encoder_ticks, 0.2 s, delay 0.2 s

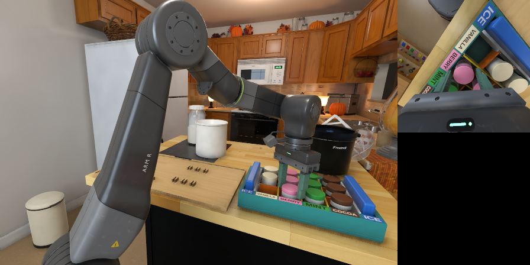R joints 1 30 73 0 77 13, 572 -75 67, 0 0 -100, 24 97 0, 57. Torso joints 357. Base. Camera 66 -331 337, 56 80 -22, 82 -57 2
2061,2391,2875,2050,2928,2192,57,357,0,0,2048

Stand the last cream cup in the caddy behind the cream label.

2032,2357,2842,2050,2995,2221,57,357,0,0,2048
